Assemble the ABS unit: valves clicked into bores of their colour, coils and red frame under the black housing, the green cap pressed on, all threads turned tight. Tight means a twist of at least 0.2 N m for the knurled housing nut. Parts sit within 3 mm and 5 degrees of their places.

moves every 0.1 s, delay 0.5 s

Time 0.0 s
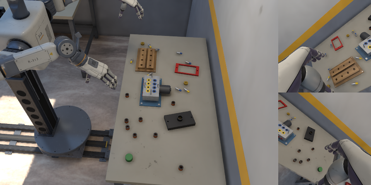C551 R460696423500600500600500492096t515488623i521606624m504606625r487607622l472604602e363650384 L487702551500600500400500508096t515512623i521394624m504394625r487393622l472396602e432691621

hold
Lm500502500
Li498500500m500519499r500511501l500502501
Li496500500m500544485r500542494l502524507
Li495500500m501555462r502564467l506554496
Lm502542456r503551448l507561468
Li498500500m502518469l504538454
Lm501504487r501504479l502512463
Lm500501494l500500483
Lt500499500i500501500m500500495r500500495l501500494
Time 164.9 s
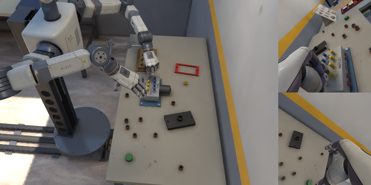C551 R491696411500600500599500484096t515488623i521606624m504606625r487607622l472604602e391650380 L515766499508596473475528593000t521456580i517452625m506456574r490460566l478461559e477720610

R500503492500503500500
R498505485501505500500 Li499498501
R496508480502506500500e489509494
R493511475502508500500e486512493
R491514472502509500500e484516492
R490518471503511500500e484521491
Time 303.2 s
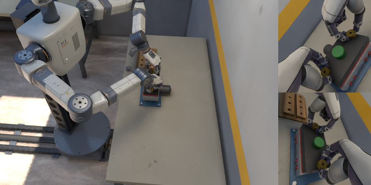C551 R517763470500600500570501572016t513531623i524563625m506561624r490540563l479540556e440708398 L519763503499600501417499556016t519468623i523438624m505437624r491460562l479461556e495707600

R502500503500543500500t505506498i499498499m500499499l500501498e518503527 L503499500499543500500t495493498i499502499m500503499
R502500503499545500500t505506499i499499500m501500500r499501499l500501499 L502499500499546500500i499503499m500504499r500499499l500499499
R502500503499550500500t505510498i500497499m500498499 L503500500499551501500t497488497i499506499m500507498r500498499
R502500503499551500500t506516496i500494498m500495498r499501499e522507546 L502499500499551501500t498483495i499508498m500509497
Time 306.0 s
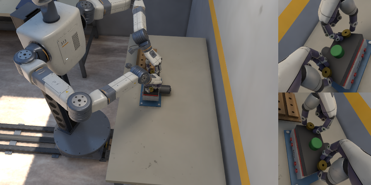C551 R517763470500600499570501571027t514525624i523567625m506568625r490540559l478541553e440707398 L519763503500600500418500557027t515474625i524432625m506432625r490460565l479461558e494706601

R500499500500484500500
Rr500500502
Rl500500502
L500500500501500500500
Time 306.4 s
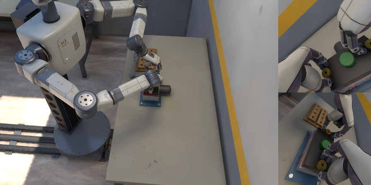C551 R517763470500600500516500599028t514525624i523568625m506568625r490541562l478540555e446712407 L519763503500600499400500499027t515475625i524432625m506432625r490460566l478461559e501711587

Rr500499501
Rl500499501
R500500500500504500500t500504500i501497500m500496500l501499501 L500500500500504500500t500495500i500504500m501505500
R499500500500511500500 L500500500500511500500
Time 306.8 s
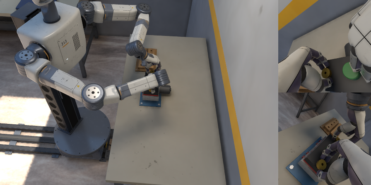C551 R517763470500600501483499599028t515525624i523568625m506568625r490541564l479540557e451713416 L520763503500600499406500467028t515475625i524432625m506432625r490460566l478461559e504714578

R500501500500525500500t500504500m500496500 L500500501500524500500t500499500i500504500m500504500
R500501500500540500500t501502500i500501500m500499500 L500500501500539500500t500491497i499502499m500502498r500500499l501500499
R500500500500547500500t502517495i498494498m500493497r500500498l500500499e478493463 L500500501500548500500t501482495i499505498m499506497r500500497l501500497e481486546
R499499501501546499500t504531488i498486496m500487494r500500497l500500497 L500500502500548500500t501476492i499507497m499508496
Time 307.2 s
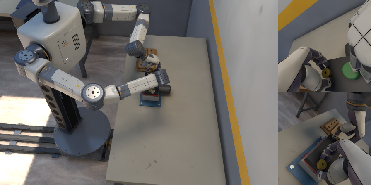C551 R517763470500600500483500599028t515525624i523568625m506568625r490540566l478540558e451713416 L520763503500600500406500467027t515475625i524432625m506432625r490460566l478461559e505714578

R499499502501543499500t506535484i497483494m499485492 L501499502499544500500t501472490i499510497m499511495r500500497l501500497
R499499503501541500500t506533485i498482494m499485493r500500497l501501497 L502500502499541500500t501472489i498511497m500512495r500500497l501499498
R500499503501541500500t508530488i497484495m500488495r500500497e497489493 L502499501499541500500t500473489i498512496m500514494l501499498e485486524
R500499504500541500500t508526490i498485495m501491497l501501498 L502500501499542500500t499474490i498510497m500512495r500500497l500500498
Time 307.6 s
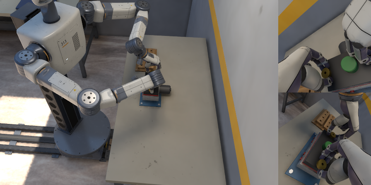C551 R517763470500600499515501599021t514528624i524565625m506564625r490540566l479539559e446714408 L519763503500600500400500497021t516473625i524436625m506437625r490460566l478461559e502712586

R501499504500541499500t508522492i498489497m500494498r500500497l500500498 L502500501499542500500t499477492i499509497m500511496l500500498
R501499504500541499500t508517495i498492498m500496499l500500498 L502500502499541500500t498479493i499508498m500509497r500499497l500500498
R501499504500541499500t507512497i498494499m500499500r500501497l500500498 L503500501499540500500t498482494i499506498m500507497r500499497l500499498
R502499504500542500500t507509498i498496499m501500500l500501498 L503500501499542500500t498485496i499505499m500506498e506498492
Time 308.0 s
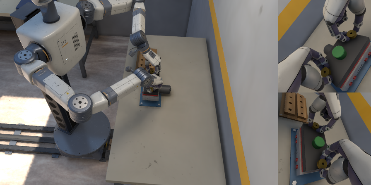C551 R517763469500600500569501573015t511532623i524564625m505560623r490540563l479540556e440708398 L519763503499600501417499555017t518469624i523438624m506437624r490460562l479461556e495707600

R502499504500543500500t506507498i499497499m500501500 L503500501499544500500t497488496i500503499m500505498r500499498l500499499
R502499504500545500500t506504499i499498499m500502501r500502499e520503532 L503500500499545500500t497490497l500499499
R503499504500549500500m500502501r500501501l500500501e522503539 L503500500499549500500t497491497r500499499
R503499504499553500500t506508498i499497499m501500500e522505545 L502500500499553500500t497490497i499504499m499506498r499498499
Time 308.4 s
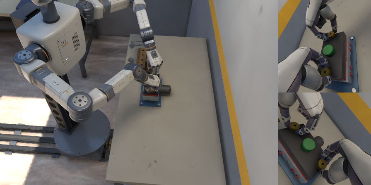C551 R517763469500600500597500525016t511531624i524564625m505560624r490540559l479540553e441707399 L519763503500600501459499591017t518470624i523438624m506437625r490460559l479460553e492703605

R503500502499538500500t506514497i500495499m500496498e516504535 L502499500499539501500t497486496i499506498m499508497
R502499501499518500500t505519495i500493498m500493497r499501499 L502499499500518501500t498483495i499507498m499509497
R502499501t506521494i499493498m500492497l500500499 Li499508497m500510496
Rt505520494r500501498 Lt498483494
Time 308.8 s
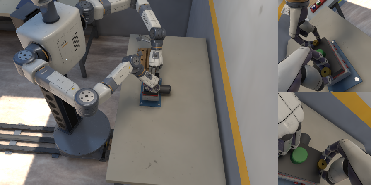C551 R516763469500600501594500467019t512529624i524564625m506561624r490541557l478541552e447709408 L519763504500600501516499599019t517470624i524437625m507436625r490458557l478459551e495704601

Rt505517495i499494498m500493497l500501499 Lt498484495i498507498
R503499501499496500500t503510498i500496499m500496499 L502499499500497500500t499491497i499504499m500505498
R502499501500489500500t500501500i500499500m500499500r500500501l500500501 L502499499500489500500t500499500i500501500m500501500
R502499500500477500500t500498500i500502500m500502500 L502500499500477500500t500502500i501498500m499498500
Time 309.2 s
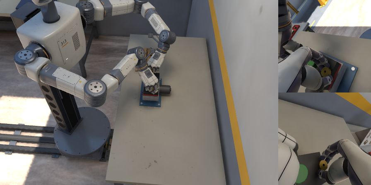C551 R517763470500600501567500425019t514529624i523563625m506562625r490542558l478541553e453711420 L519763504500600500563500578018t517469624i524437625m506436625r490457556l478458551e500706591

R502500501500462501500t500497500i500504500m500504500 L502500500500462499500t500503500i500496500m499497500
R502500500499453500500i500503500 L501500500500453499500i500497500
R500500500500453500500i500501500e481494466 L500499500499453500500
R499500499500456500500 L499500500499456500500
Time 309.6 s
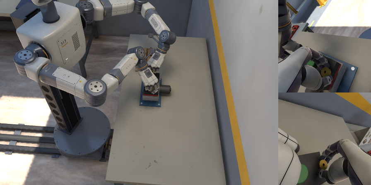C551 R516763470500600500567500426019t513529624i523563625m506563625r490543556l478542551e453710420 L519763504500600501562500578018t517470624i524437624m507436625r490457556l478458551e500706591

R500500499500458500500 L499500500500458500500i500501500r500501502l500501501
R501500499500458500500t500501499e487489480 L499501500500459500500t499501500m501499500r501503503l501503503
R501500499500458500500 L500500499500459500500t498501500i499499500r500501505l501502505
R501500498500459500500 L501500500500459500500r500501503
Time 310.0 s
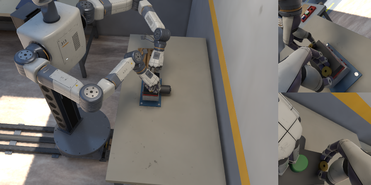C551 R517763471500600500593500462026t513525625i523567625m506566625r490543558l478541552e448709410 L520763504500600501522499598025t517473624i524433625m506433625r490457556l478458551e495704600

R501500499501459500500 L501500500499458500500r500500502l500500502
R501499499501459500500 L501500499499458499500r500500502l500500502
R501500499500459500500t500501500 L501500499500458499500r500500502
R501500500500457500500 L501500499501457500500r500500502
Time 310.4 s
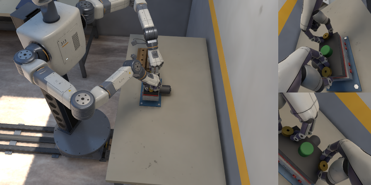C551 R517763471500600500598500520026t514525624i523566625m506567625r490543558l478541553e442706400 L519763504500600501464499593025t517474624i524434625m506433625r490458557l478460552e492703605

R501501501500456501500m500501500r500499502l501499502 L501500500501456500500r500500502l501500502
R501500500500451500500i500501501l501498503 L500501500501451501500i500500501r500500502
R500500500500447500500t501500501 L500501500501447500500r500500502e520513449
R500500501501460500500i500501500r500500502l500500502 L500501500501460500500l500500501
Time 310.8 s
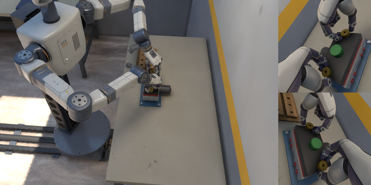C551 R517763470500600500572500569026t514525624i523566625m506567625r490543558l478541553e440706398 L519763504500600500420500559027t515474624i523432625m507432625r490459561l478461556e494706602

R500500501500480500500r500498503l500500502 Lr500501501
Rr500499504 L499500501501495501500r500501501
Rr500498503l500500502
Rr500500502
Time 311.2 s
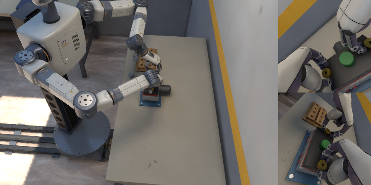C551 R517763470500600499519501598026t514526624i523566625m506567625r490542559l478540554e445712406 L520763503500600499400500502028t515475624i523432625m507432625r490459564l479461558e501711588

Rr500500502l500500502
R501500500500501501500t500505499i500497500m500496500l501499502 L501501500t500496500i500505500m500503500
R500500500500506500500i500496500m500495500 L501501500500506500500t500495500m500505500
R500500500500515500500t500504500m500496500 L500500500500515500500t500498500i500502500m500501500
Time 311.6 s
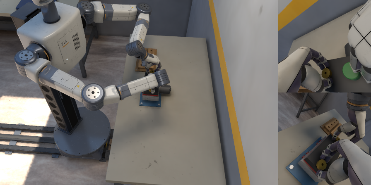C551 R517763471500600501483500598027t515526625i523567625m506568625r490540563l478540557e451713416 L520763503500600500406500467028t515475624i523432626m507432625r490460566l479461559e505713578

R500500500500529500500t501508498m500498498l500500499 L500500500500530500500t501487497i500505498m499504498r500500499l500500499
R500500500500543500500t503520494i499493498m500494497r500500497l500500498e478496463 L500500501500543500500t502478493i499509497m499507497r500500497l501500497
R499500500500548500500t505527489i498489496m500490495l501500497 L501500502500548500500t502478492i499509496m499508496
R499499502501546499500t505523492m500492497r500500497 L501500502500546499500t501475490i498510496m500509496r500500497
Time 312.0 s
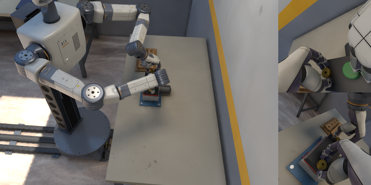C551 R517763470500600500483500599026t515526625i523567625m506567625r490540565l478539559e451712416 L520763503500600500406500467026t515474624i523433626m507433625r490460566l479461559e505713578

R499499503501542499500t505521493i498488496m499491497r500500497l501501497 L502499502499543499500t500474490i498512496m500510496r500500497l501500497
R500499503501541499500t505520493m499492497r500500497 L502499502499542500500t500472490i498513496m500511496e483486529
R500499503501541500500t505519494i499490497m500494498r500500497l500500498e497491495 L502499502499541500500r500500497
R500499503500540500500t505516495i499492498m500496498r500500497l500500498 L502500502499541500500t499475491i498512496m500510496r500499497l500500498
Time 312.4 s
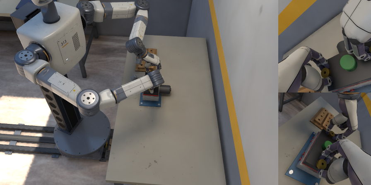C551 R517763470500600499519501598018t513530624i524565625m506562624r490540565l479539559e445713407 L519763503499600500400499503019t516471624i523438625m506437624r490460565l479461558e502711587

R501499503500541500500t505514496i499493498m500496499l500500498 L502500502499541500500t498484495i499507498m500506498l500500498
R501499504500541499500t505513497i499494499m500497499r499501498l500501498 L503500502499541500500t496493498i500503499m500502499r500499497l500500498
R501499504500542499500t506512497e513502517 L503500501499541500500l500499498
R502499503500542500500t506511497i500495499m500498499r500501499l500501499e517501523 L503500501499542500500t497494498m500503499r499499498
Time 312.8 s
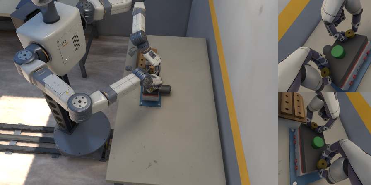C551 R517763470500600500572500569016t513531624i523564625m506561624r490540561l479540555e440707398 L519763503500600501420499560017t518470624i523438625m506437624r490460561l479461555e494706601

R502499504500543500500t506509498i500497499m500499499r500501499l500501499 L503500501499543500500t497490497i499505499m500504499
R503500504500546500500t506506499i500498499m500501500 L503500500499546500500t498484495i498508498m500507498r499498500l500499500
R503500503499551500500r500501500e523506543 L503500500500552500500t499481494i498509497m499509497r500498500
R503499503499550500500t506508498m500499500l500500501 L503500500500551501500t499482494m499508497l500499500
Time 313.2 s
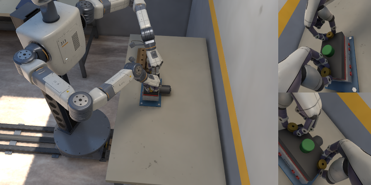C551 R517763470500600500598500521017t512530624i523564625m506562624r490540558l479540553e441707399 L519763503500600501464499593018t517470624i524437625m506436624r490459558l479461552e492703605

R503499502499532500500t506511497i499497499m500498499 L503499499499533501500i499509497r500499499l500499500
R502500501t506513497m500496499r499501499l501500500 Lt498484495m500508497
R502500501499503500500t506514496i499496499m500495498l500500499 L502499499
R502500501t506518495i499494498m500494498
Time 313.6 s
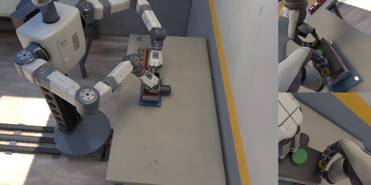C551 R516763470500600501593500463019t513529624i524564625m506562624r490541557l478541552e448708409 L519763503500600501521499598019t516470624i524438625m507436625r490458556l479460551e495705600

Rt506517495 Lt498485495
Rt505515496 Lt498486496i499507498m500507498
R503500500500494501500t502507498i500497499m500497499 L502499499500495500500t499494498i499503499m500503499
R503500500500486501500t500499500i500501500m500501500 L502499499500487500500t500501500i500499500m500499500
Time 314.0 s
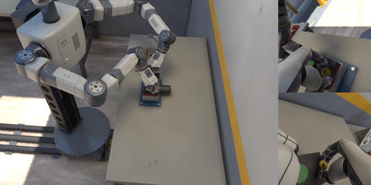C551 R517763470500600500567500425019t513529624i523564625m506563624r490542557l478541552e453710420 L519763504500600500563500578018t517470624i524438625m506436625r490457556l478458551e500707591

R502500500500472500500t500497500i500503500m500503500e491492477 L502500499500472500500t500502500i500497500m500498500
R502500501500458500500t500498500i500504500m500504500 L502500499500457500500t500503500i500497500m500497500
R500500500500451500500i500502500 L501500500500451500500e483488529
R500500499500453500500 L500500500500454499500t500501500m500499500
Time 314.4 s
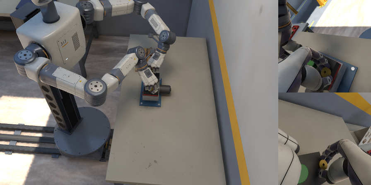C551 R516763470500600500566500425019t514530624i523564625m506563625r489543556l478541551e453710420 L519763504500600500563500578018t516470624i524438625m506436625r490457556l478458551e500707591

R500500498500457500500i500499500 L500500500500458500500
R501500499500459500500e485495478 L499500500499459500500
R501500500500459500500e488487482 L500500500499459500500i500499500r500500501
R500501499500458500500 L500500500500459500500r500501502l500501501e500507499
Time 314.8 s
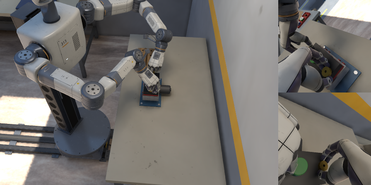C551 R517763471500600500588500452025t514526624i523566625m506565625r489543556l478541551e450708412 L520763503500600501533499595023t516472624i525435625m506434625r490457556l478458551e496706598

R500500499500459500500 L500500500500459500500l500500503
R501500498500460500500 L501500499500459500500t499501500r500500503l500500503
R502499499501460500500 L502500499500460499500r500502506l501501503
R502500499501459500500t500501499 L501500499500459500500i499499500m500499500l500501502
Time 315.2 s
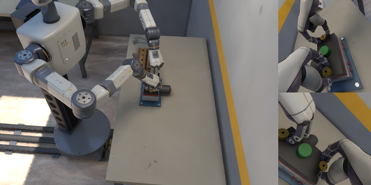C551 R517763471500600500599500510026t514525625i523566625m506567625r489543556l478541551e443707401 L520763504500600501473499596025t516474624i524434625m506433625r490457556l478458551e492702605

R501501501500458500500t500500499r500499502l500500501e509524517 L500501500500458500500e518510467
R500500500500455500500t500499500 L500501500501455500500r500500502l500500502
R500501500500450500500l500500501 L501501500501450500500r500500502e521512452
R501500500500448500500r500500501l501500501 L501500500501448500500
